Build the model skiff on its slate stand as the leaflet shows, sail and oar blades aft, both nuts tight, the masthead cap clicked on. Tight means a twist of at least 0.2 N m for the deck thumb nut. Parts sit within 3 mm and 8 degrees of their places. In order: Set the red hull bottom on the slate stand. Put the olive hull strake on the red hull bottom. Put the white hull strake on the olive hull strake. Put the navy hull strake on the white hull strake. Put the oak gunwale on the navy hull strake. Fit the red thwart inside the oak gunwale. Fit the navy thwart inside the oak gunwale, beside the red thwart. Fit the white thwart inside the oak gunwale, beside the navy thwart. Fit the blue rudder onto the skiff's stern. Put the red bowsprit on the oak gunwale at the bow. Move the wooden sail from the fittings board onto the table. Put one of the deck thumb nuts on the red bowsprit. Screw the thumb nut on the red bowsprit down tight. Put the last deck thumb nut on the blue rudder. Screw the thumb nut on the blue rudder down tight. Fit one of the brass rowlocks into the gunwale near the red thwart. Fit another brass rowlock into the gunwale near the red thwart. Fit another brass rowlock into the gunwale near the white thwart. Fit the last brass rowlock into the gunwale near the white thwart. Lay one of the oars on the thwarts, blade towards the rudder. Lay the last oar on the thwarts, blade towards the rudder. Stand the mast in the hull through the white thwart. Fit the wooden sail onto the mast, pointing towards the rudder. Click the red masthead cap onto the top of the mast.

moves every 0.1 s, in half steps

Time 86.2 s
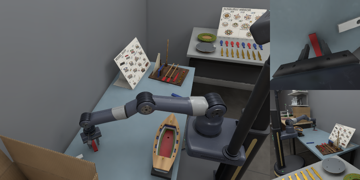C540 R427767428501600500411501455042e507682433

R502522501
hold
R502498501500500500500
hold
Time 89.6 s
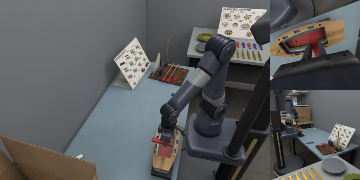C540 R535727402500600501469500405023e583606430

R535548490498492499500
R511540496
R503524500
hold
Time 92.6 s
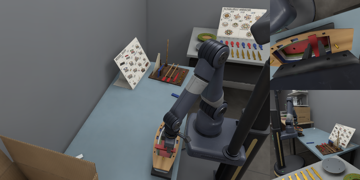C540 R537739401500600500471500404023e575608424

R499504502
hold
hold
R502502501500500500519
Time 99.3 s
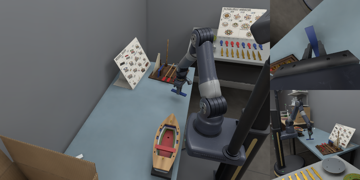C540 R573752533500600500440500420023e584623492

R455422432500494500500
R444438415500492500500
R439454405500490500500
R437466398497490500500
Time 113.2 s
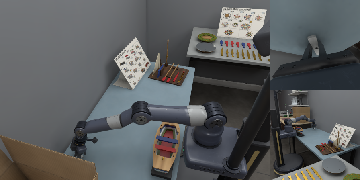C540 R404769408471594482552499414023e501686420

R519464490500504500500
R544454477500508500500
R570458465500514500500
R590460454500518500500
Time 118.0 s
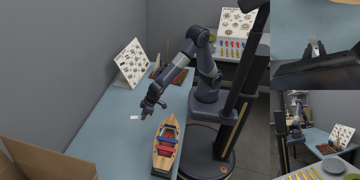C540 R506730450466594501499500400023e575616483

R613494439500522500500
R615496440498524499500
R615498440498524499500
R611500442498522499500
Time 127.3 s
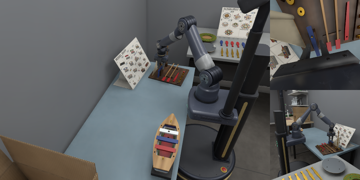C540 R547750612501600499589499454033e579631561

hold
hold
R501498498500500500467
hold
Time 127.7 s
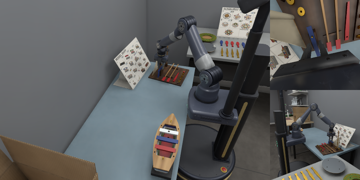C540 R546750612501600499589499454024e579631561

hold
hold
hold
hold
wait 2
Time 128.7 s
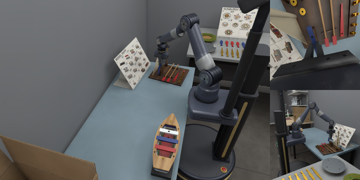C540 R546738609500600500589500454013e582626556

R495422427
R491442397500498500500
R490466380
R489480372499496502500
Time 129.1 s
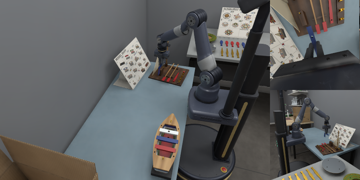C540 R544727587500600501590500455013e587615539

R489488372
R489488372498498499500
R489488372498496499500
R489488372
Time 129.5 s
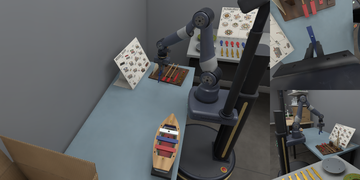C540 R542724559501600501591500458013e592609523

R489488372
R488488373497498500500
R488488373497496500500
R489488375497496500500
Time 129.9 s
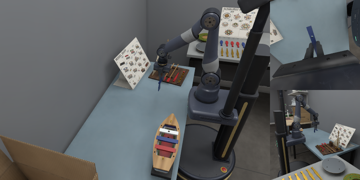C540 R539721531501600501591500460013e598606512

R489488372499496502500
R488488373
R486488372497498500500
R486488372497496500500
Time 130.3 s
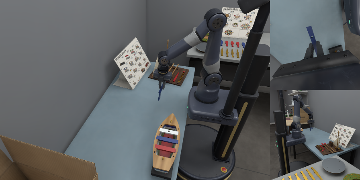C540 R537719503500600501592500462013e601605506

R486488372
R488488373498498499500
R488488373498498499500
R486488369497496500500
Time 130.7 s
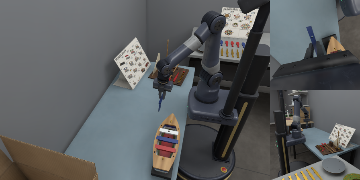C540 R534716476500600502593500464013e598606500

R486488372
R487488370497498500500
R487488370497496500500
R487488370
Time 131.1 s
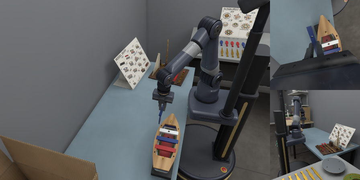C540 R532713448500600501594500466013e591609490

R486488369498498499500
R486488369498496499500
R488488373
R488488373499498502500
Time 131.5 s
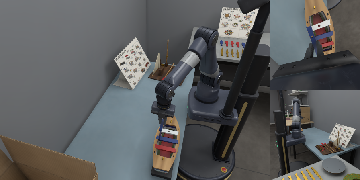C540 R529711420501600501595500468013e583615476

R488490373499498502500
R488494373497496500500
R490506380
R489520387500498500500
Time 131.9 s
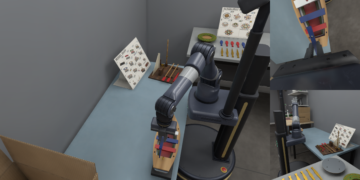C540 R526711392500600501595500470013e577627459

R492546408500498500500
R495568429
R495572456497498500500
R496564480
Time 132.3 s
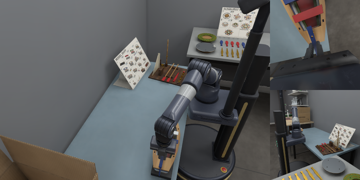C540 R525725379501600501596500471013e572642446

R500544494
R503524500
R502508501
R500502503
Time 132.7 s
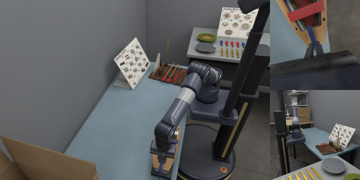C540 R525730378501600501596500471013e571644444

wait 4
R500498503
R502498504
R502498504
hold
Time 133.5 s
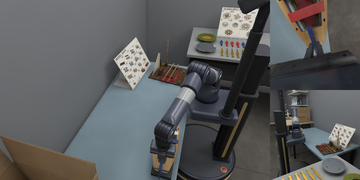C540 R525730379501600501596500471013e571644444

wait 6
R502504501
R503508503
R503508503
R502508501
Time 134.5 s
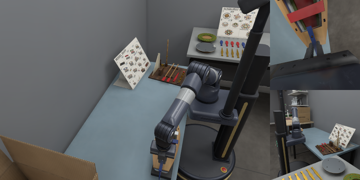C540 R525731379501600501596500471013e571644444

R502512501
R502514501
hold
R500500503
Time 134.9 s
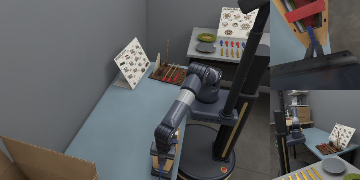C540 R525734379501600501596500471013e570645444

hold
hold
R502506501
R502512501
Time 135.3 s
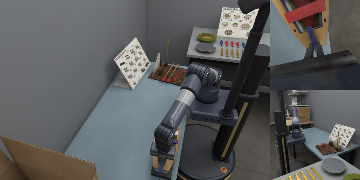C540 R525735379501600501596500471013e570645444

R502516501499500502500
R502514501
R502508501
hold
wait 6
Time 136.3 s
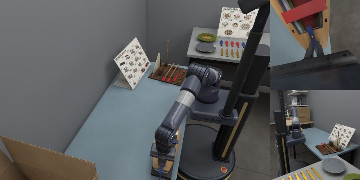C540 R525737379500600500596500471013e570646443

R500502503500500500512
hold
hold
hold
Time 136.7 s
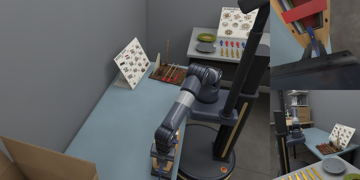C540 R525738379500600500596500471025e570646443

R502498501
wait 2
R502476501
R502450504
R506424521
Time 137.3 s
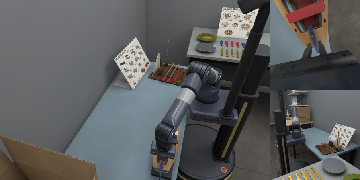C540 R525731379500600500596500471025e571644444

R509412542
R518424574500502500500
R523450602
R529482617500504500500
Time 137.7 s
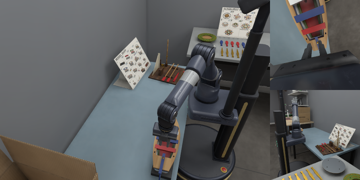C540 R529717397500600500595500470025e577628457

R531504624
R531516624501502498500
R528520627501504498500
R529522625
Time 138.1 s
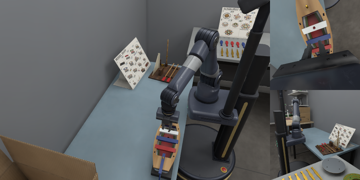C540 R536721424500600500594500467025e584616474

R531522624
R531522624502504501500
R529522625
R529522625501504498500
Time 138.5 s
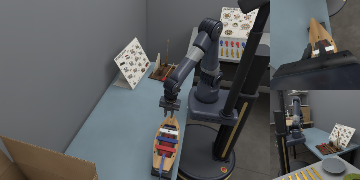C540 R542726451500600500594500465025e591609487

R529522625
R529522625503502500500
R529522625502504501500
R529522625
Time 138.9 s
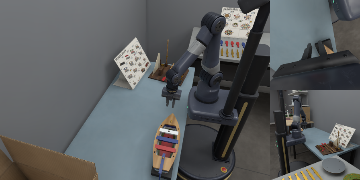C540 R549731478500600499593500463025e597606498

R528522627503502500500
R529522625503502500500
R528522624503504500500
R528522627
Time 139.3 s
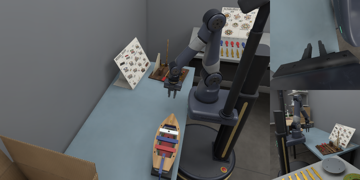C540 R555736505500600499592499461025e600605505

R528522627503502500500
R526522626503504500500
R526522626
R527522628503502500500
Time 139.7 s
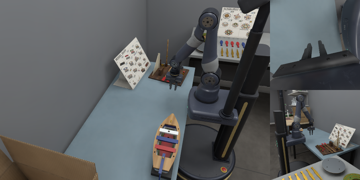C540 R561741532500600499591499459025e596606514

R528522627503504500500
R529524628
R528524630503502500500
R528522630501502498500
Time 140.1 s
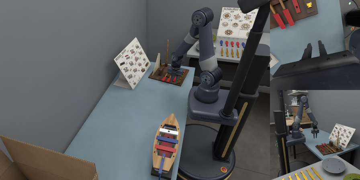C540 R568746559500600499590500457025e592610530

R527522628501504498500
R525526624
R526530614503502500500
R518532587503502500500
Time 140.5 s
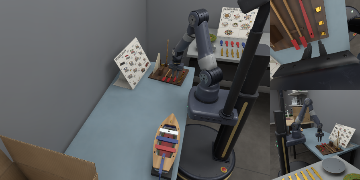C540 R574752584499600499589500455025e592617548

R511532557
R505524531
R501514511
R500506503
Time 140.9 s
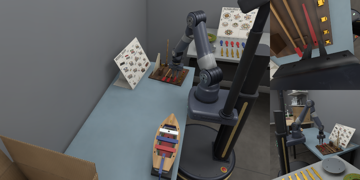C540 R575757589500600499589500454025e591622555

hold
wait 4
R498500499
hold
R500500497
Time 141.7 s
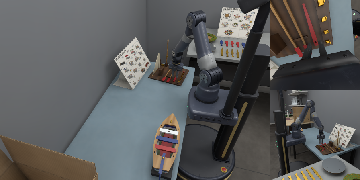C540 R574757589500600500589500454025e591622555

hold
hold
R500518500
R500536500
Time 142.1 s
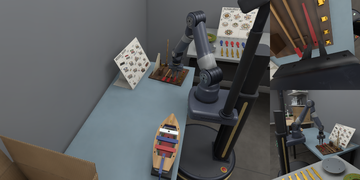C540 R574758589500600500589500454025e590623556

R500542500
R501536498
R501522498
hold
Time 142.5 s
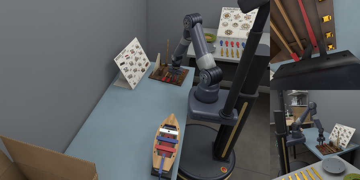C540 R574766589500600499589500454025e588628562

hold
R501498498501502498475
hold
R498500499500500500500
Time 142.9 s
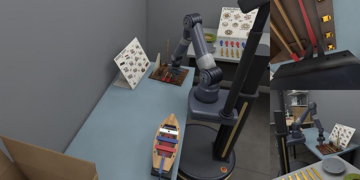C540 R574766589500600500589500454016e588628561

hold
hold
hold
R500480497
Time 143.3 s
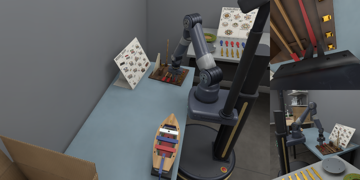C540 R574765589500600500589500454015e587628561

R499458489
R494442464500498500500
R488438434
R480448406498496499500
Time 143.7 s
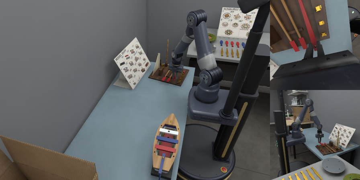C540 R572753578500600500589500455015e590619550

R478464391
R477472385499496502500
R477474380499494502500
R477476380
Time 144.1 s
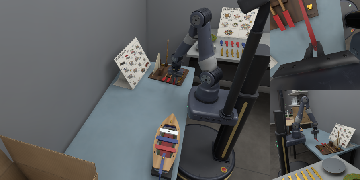C540 R567747553501600501591500458015e591611532

R477476383497496500500
R477476383499494502500
R476474381
R476474381497496500500
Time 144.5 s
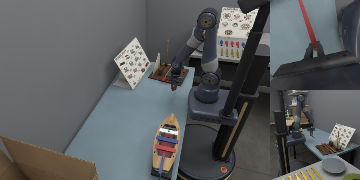C540 R562741528501600502592500461015e595607515

R476474381497496500500
R477476380497496500500
R476476381497496500500
R474474380497494500500
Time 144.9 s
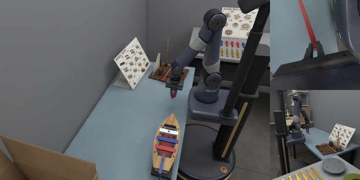C540 R557736502501600502593500464015e601605506

R476474381
R477474383496496499500
R476474381496496499500
R476476381497496500500
